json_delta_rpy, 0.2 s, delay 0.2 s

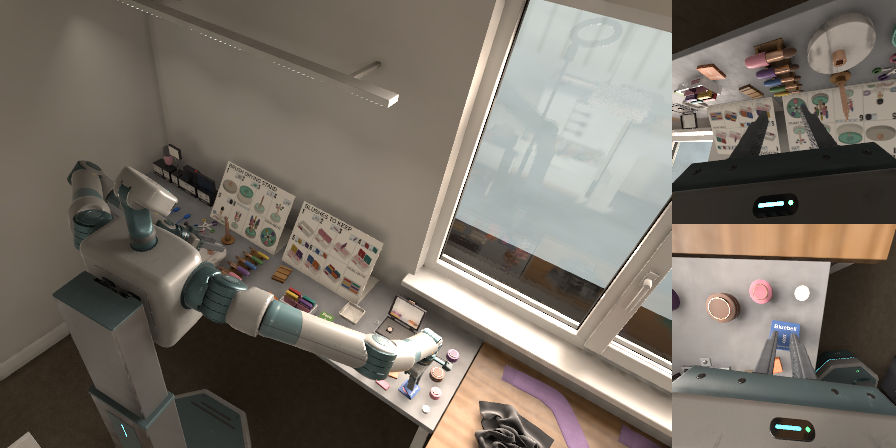R 447 -753 54, 0 -1 -100, -97 25 0, 22. L 530 188 184, 68 -35 -64, 35 93 -14, 60. Base. Camera -531 -797 1560, 69 30 -65, 47 -88 9

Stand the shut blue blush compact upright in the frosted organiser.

{"right": {"position": {"x": 0.7, "y": 2.6, "z": -9.7}}}
